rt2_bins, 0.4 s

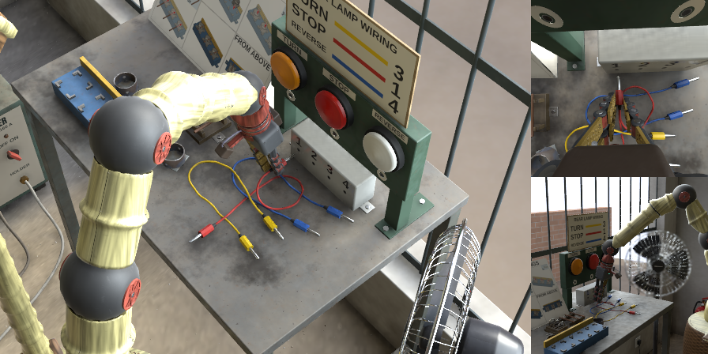R 550 318 905, 26 5 -96, 17 -99 0, 15. Camera -30 -650 2345, 30 52 -80, 86 -51 0

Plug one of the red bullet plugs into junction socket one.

0 130 130 129 128 128 128 254
